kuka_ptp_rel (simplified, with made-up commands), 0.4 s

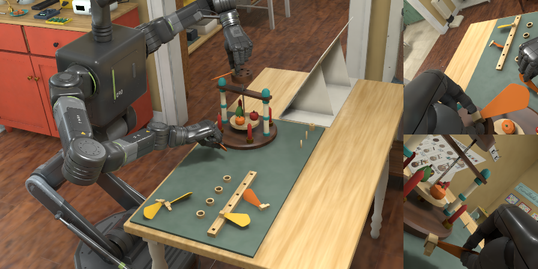R joints 86 47 -109 130 -17 -39 87, 436 -5 71, 46 39 -79, 47 65 60, 0, tips 15 40 123, 17 51 125, 7 45 63, -10 43 56, -22 41 51. L joints 120 60 -87 120 99 -67 23, 431 156 264, -1 -4 -100, -75 66 -2, 8, tips 16 -30 124, 15 -61 126, 6 -45 63, -10 -43 56, -22 -42 51. Torso joints 211. Base. Camera 1084 -1247 955, -42 74 -52, 89 45 -8

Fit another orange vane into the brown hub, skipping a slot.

R: PTP_REL {A1 3.45, A2 2.53, A3 2.75, A4 -0.96, A5 4.21, A6 10.08, A7 2.70}
L: PTP_REL {A1 2.78, A2 -0.62, A3 1.16, A4 -2.86, A5 4.44, A6 -1.63, A7 -2.39}
L: GRIP(11.8)
L: SET_thumb({thumb_x -0.3, thumb_y 1.9, thumb_z 0.0})
L: SET_index({index_x 0.2, index_y -3.9, index_z -1.0})
L: SET_middle({middle_x 0.1, middle_y 1.7, middle_z 5.6})
L: SET_ring({ring_x 0.1, ring_y 1.3, ring_z 6.1})
L: SET_little({little_x 0.1, little_y 0.2, little_z 4.3})
